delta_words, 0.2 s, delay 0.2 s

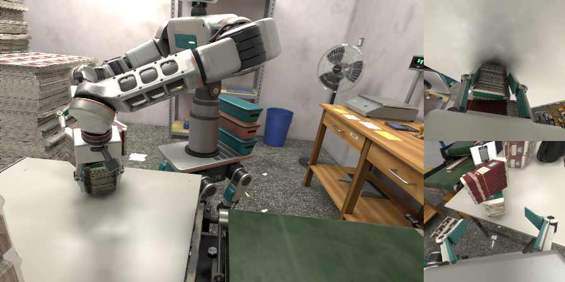R -382 305 764, 41 50 -76, -88 0 -48, 144. L -275 386 568, -18 93 33, -88 0 -48, 75. Camera 413, 3 38 92, 100 -9 0

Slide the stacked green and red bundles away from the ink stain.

R right 0 tipaway 0 L right 13 near 30 ccw 2 close 10
